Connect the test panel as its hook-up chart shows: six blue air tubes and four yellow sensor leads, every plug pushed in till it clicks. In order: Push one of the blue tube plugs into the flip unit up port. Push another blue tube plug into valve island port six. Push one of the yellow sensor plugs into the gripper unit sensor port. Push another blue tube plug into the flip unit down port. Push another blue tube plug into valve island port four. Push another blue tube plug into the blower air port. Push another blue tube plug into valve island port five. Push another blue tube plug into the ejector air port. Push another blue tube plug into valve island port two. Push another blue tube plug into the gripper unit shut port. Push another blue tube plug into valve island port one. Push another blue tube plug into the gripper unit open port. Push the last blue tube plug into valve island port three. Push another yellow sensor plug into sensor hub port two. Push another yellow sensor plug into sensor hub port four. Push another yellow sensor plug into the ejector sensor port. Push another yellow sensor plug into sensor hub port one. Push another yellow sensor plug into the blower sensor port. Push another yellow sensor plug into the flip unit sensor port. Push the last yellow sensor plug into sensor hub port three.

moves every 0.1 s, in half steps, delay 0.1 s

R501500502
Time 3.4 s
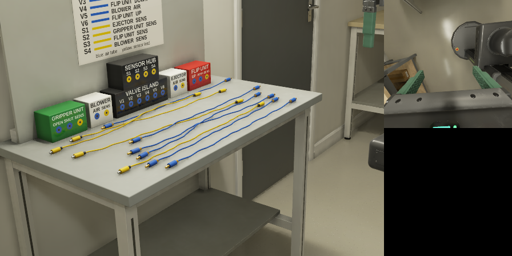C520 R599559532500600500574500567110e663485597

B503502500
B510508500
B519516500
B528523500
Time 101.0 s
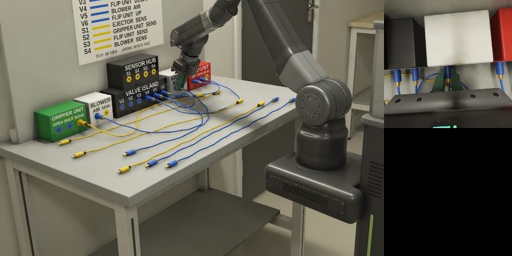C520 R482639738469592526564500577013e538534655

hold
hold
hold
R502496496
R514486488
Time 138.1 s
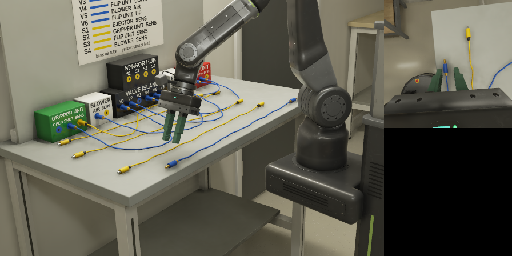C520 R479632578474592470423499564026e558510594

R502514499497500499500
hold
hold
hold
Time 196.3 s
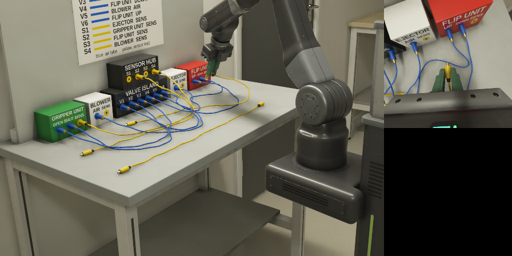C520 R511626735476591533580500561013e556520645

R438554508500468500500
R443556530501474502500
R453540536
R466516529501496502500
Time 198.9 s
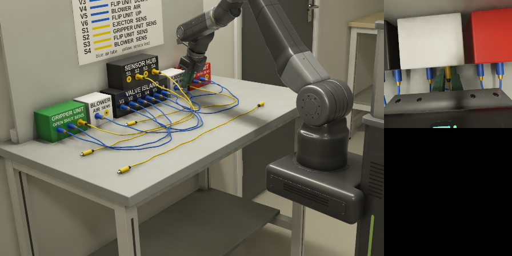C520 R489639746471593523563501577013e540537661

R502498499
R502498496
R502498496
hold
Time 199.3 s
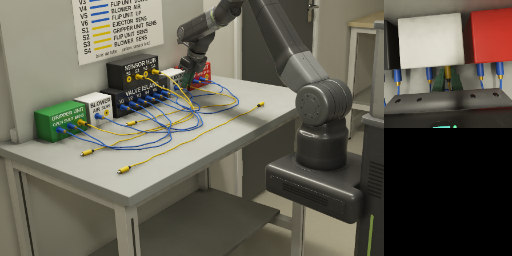C520 R489639746470592525563500577013e541536660

hold
hold
R502498496500500500513
hold
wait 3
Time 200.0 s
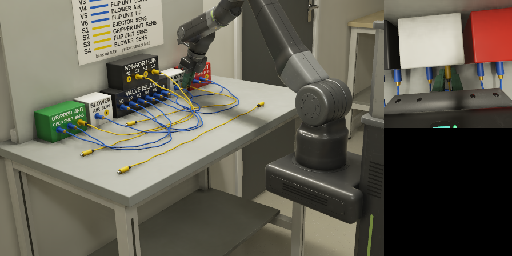C520 R489639746469592525563500577016e541536660

R500498500
R502496499
R508482493
R517464486
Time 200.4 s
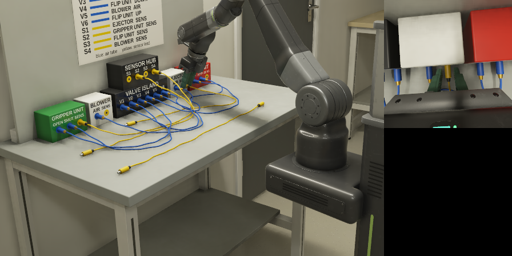C520 R489639746469592525563500577026e541536660

R527440475500498500500
R534424467500494500500
R535412460499484498500
R530412451498476497500
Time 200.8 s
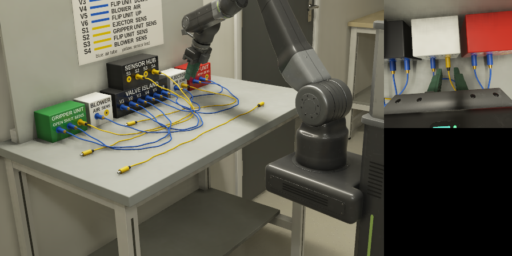C520 R494627741469592524562500579026e547528653

R510418437498470497500
R492428424498466497500
R469448417498464497500
R452466415498464497500
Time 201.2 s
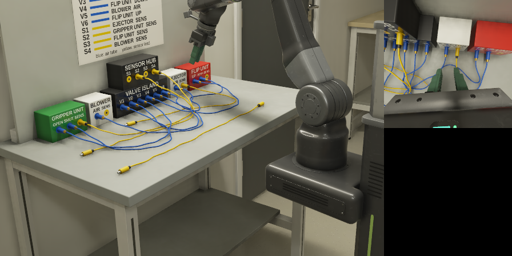C520 R497610729467593517544500590026e555519642

R439482413498464497500
R434492416498466497500
R432498417498466497500
R430498418499464498500
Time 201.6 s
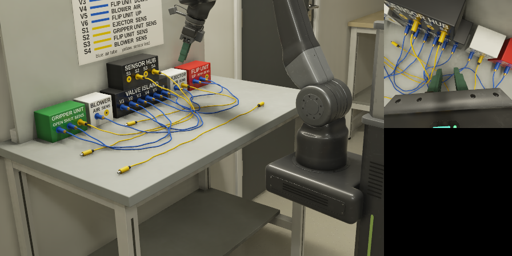C520 R485606711466594507519500598026e553517635

R430498418499464498500
R431498419499466498500
R431498419499466498500
R431500419501464497500
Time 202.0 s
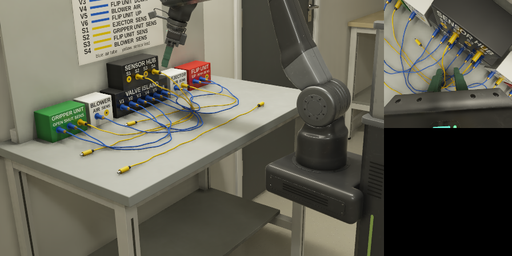C520 R470606693467595498493500600026e548517630

R433502418501464497500
R433508418501466497500
R436524424499466498500
R440544431499466498500
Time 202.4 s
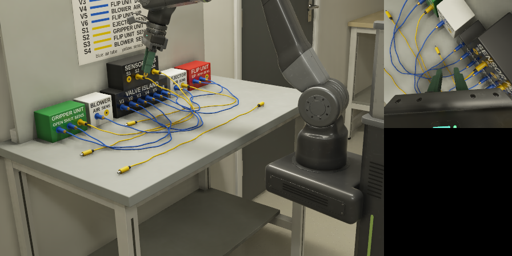C520 R455607676471595491468500595026e540519626

R453568446501466497500
R467584459502468499500
R483590475500474500500
R495588487500482500500
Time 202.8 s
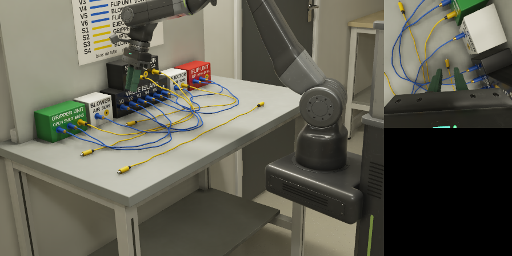C520 R444620664477596485445500584026e529526625

R500570496
R502546499500498500500
R503520501
R503504501
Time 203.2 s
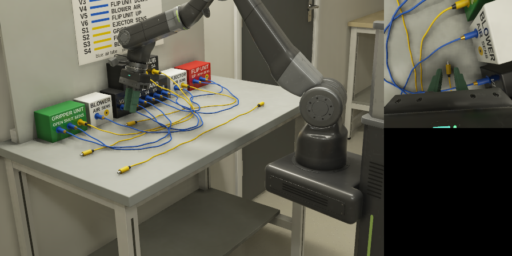C520 R443636662479596482438501579026e522531627

R503498501501500502500
hold
hold
R502498499
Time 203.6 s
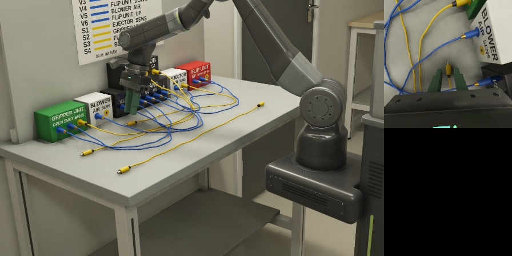C520 R443637662478596483438500579026e522531628

hold
R502508499
R503526501
R504538500
R504540500
R503530501
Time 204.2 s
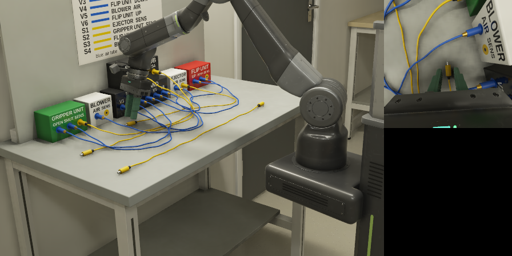C520 R443642662478596483438500579026e520533628

R503518501
R503508501
hold
hold
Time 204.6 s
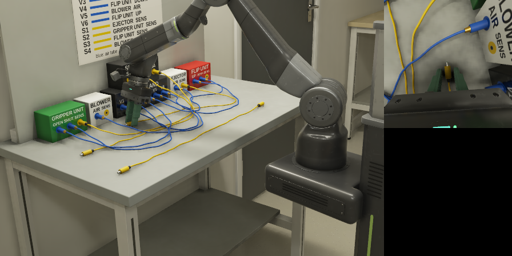C520 R443647662478596483438500579026e518535629

R502498499500500500474
hold
hold
hold
hold
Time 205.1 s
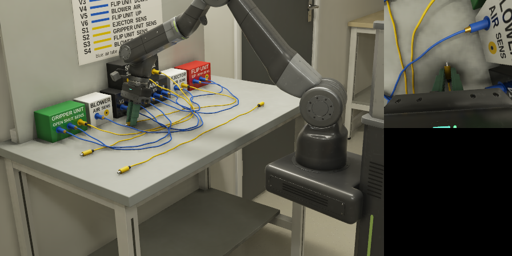C520 R443647662478596483438500579013e518535629

hold
R504494500
R506476499
R507454496500502500500
R513434495500512500500
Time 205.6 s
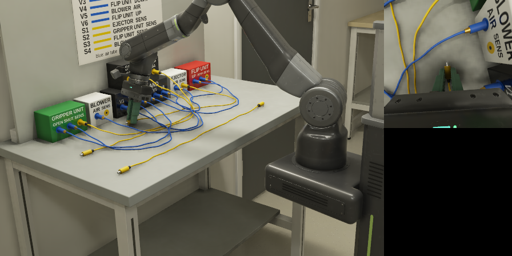C520 R444644662478596483438500579013e519534629

R519422494500522500500
R525426495500530500500
R528438496500534500500
R532446496500536500500
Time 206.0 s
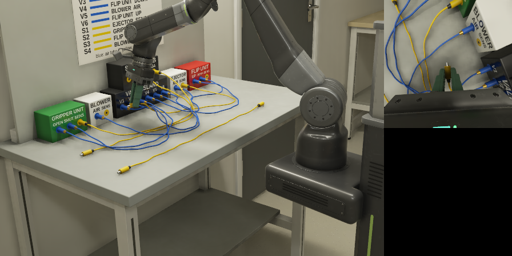C520 R447629661475596487453500588013e528526625

R536450495500538500500
R542454497499538498500
R545456498499538498500
R544456500500538500500
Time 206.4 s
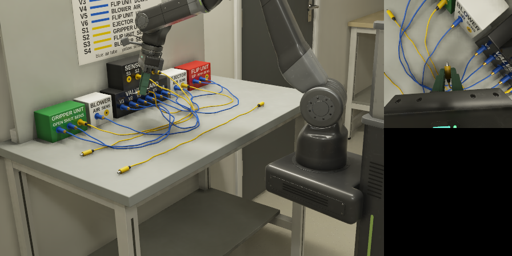C520 R455619660473596494480500598013e538519620

R544456505500538500500
R539458517500538500500
R530462529502538499500
R512472541502538499500
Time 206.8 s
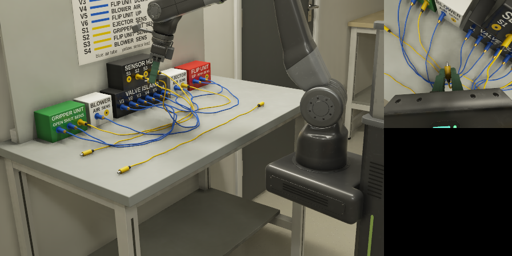C520 R464610663472596502508500600013e549513616

R495482551500538500500
R483496556500538500500
R478506554500536500500
R475520544500536500500
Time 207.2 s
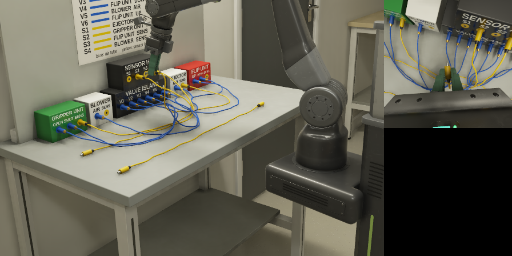C520 R462607673474596510536500593013e548514618

R471532537500538500500
R463538537500536500500
R457536538501530502500
R459524537503518501500
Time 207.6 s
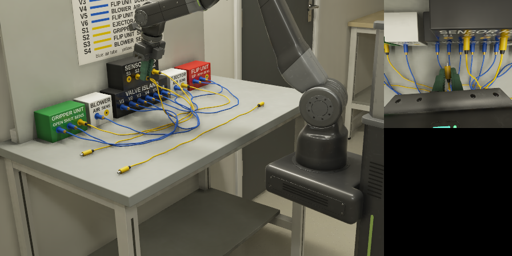C520 R454614682478596516560500580013e538520623

R466510529
R482502517
hold
hold
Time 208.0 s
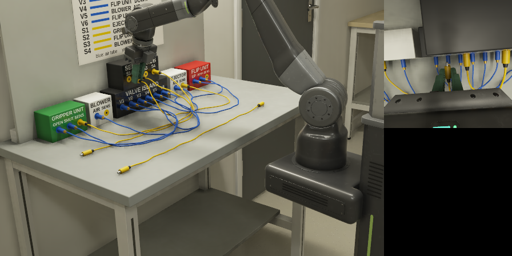C520 R448617688479596518564500577013e530526627

hold
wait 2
R492498507
R485498513
R482498517
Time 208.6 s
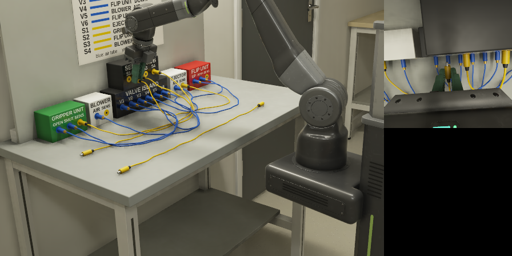C520 R447617688479596518564500577013e529526627

R482498517498500501500
R482498517
R480498518501500502500
R481498515
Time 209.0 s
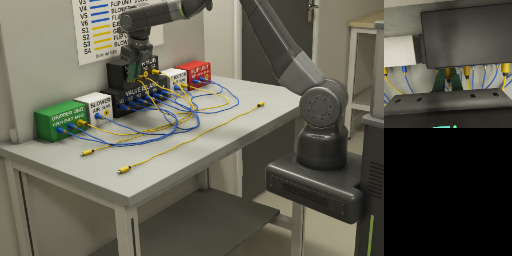C520 R444617691480597516564500577013e526529630

R489498509
R497498502
R503498498
R505498497
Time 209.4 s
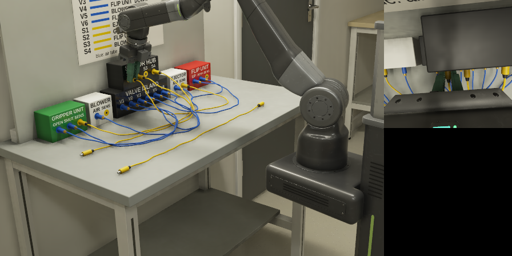C520 R443617691480597517564500577013e525530630

R505498497
hold
hold
R505498497500500500513
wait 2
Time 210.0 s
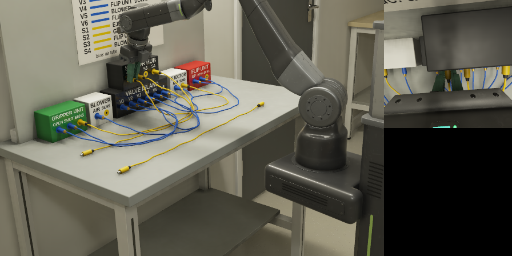C520 R443617691479596518564500577013e526529630

hold
hold
hold
R508490493
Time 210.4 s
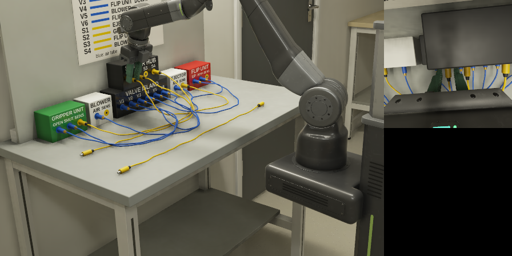C520 R444617691479596517564500577026e526529629

R519478480
R526464457500498500500
R528456431500492500500
R516456415501482502500
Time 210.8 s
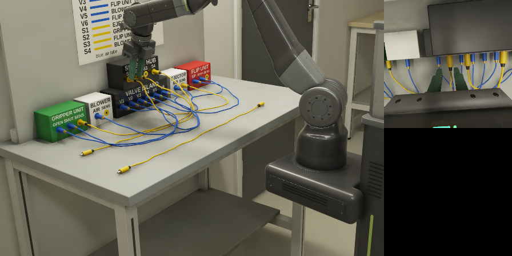C520 R447612685479596517563500578026e530525626

R501466408501472502500
R485480409501464502500
R473490412502462503500
R468494415500462504500
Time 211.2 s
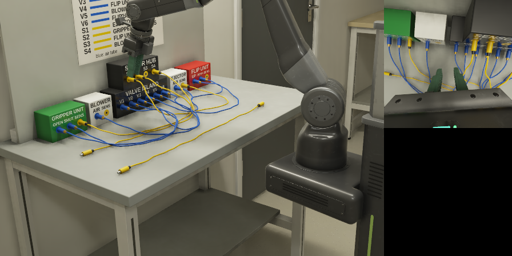C520 R446606665474596513544500590026e538519617

R464496417500460504500
R463498418500460504500
R463498418500462504500
R463498418500462504500
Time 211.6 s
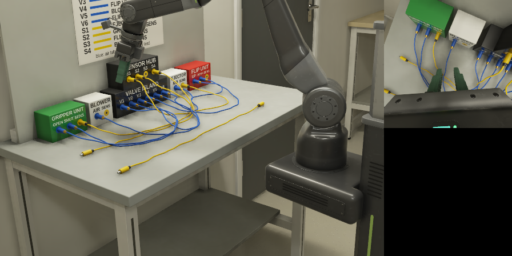C520 R438606647468595506516500599026e537518611

R463498418500462504500
R463498415498462504500
R464498417498462504500
R464500419498462505500
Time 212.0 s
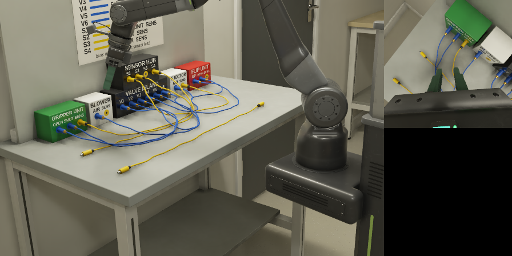C520 R430605629466594496488500599026e534519607

R464508419498460505500
R465520421498460504500
R468534426498462504500
R472552438498462504500
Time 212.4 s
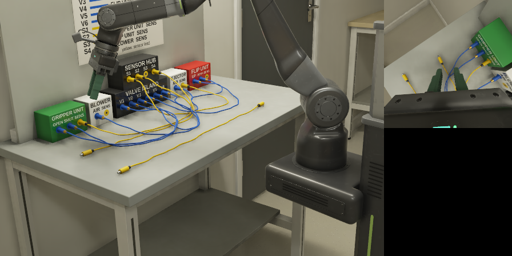C520 R421609612466593485460500592026e528523603

R480566452498462504500
R487578468498464504500
R494588481498470504500
R500582491498480504500
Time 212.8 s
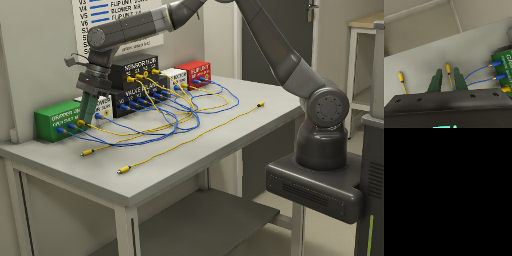C520 R417624603469592475437500577026e519529601

R502562496498490501500
R504534500
R503512501
R503500501
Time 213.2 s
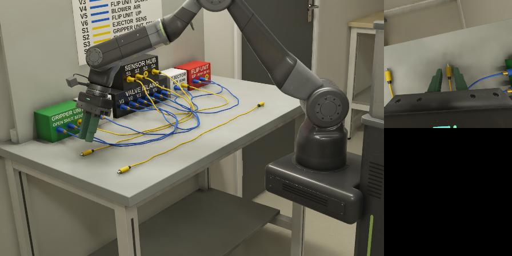C520 R417636602471591472431501573026e513535602

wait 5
R503498501
hold
hold
R505516502
R505534502
R503542501
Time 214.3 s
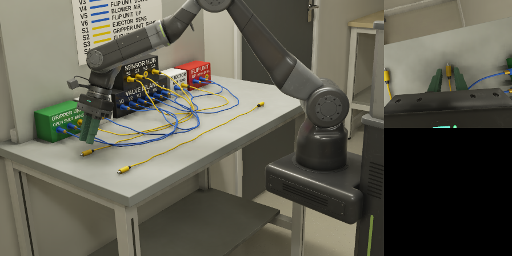C520 R417639602471591472432500573026e512535602

R502536499501500502500
R503526501
R503512501
hold
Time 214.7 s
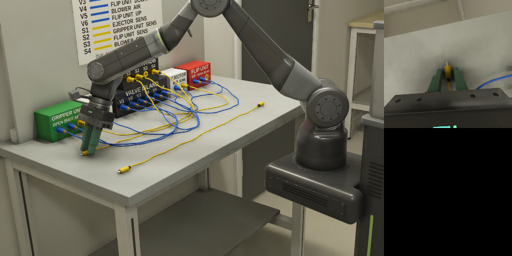C520 R417646602470591472431500573026e509538602

hold
R503498498500500500474
hold
hold
hold
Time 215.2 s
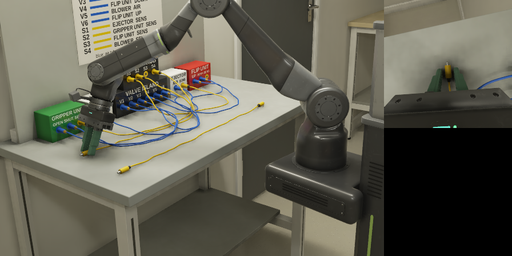C520 R417646602470591472431500573026e509538602

hold
hold
R504496500
R510482494
R523466484
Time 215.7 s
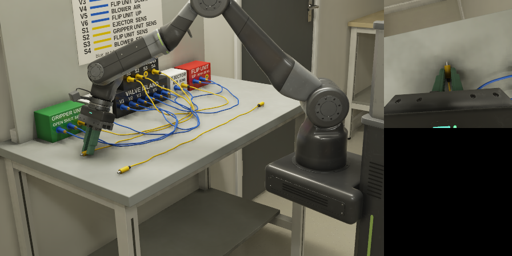C520 R417646602470591472431500573013e509538602

R551460473500504500500
R580466466500510500500
R596470471500518500500
R603472483500526500500
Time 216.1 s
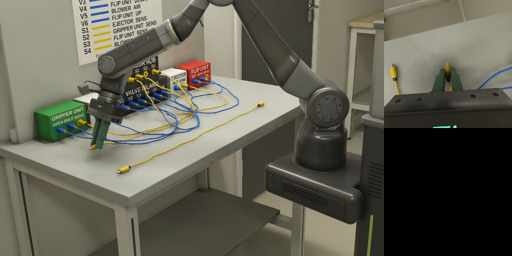C520 R427640597469591473434500575013e519529599

R605476495500532500500
R606476504499536498500
R602474518499538498500
R594472536500536500500
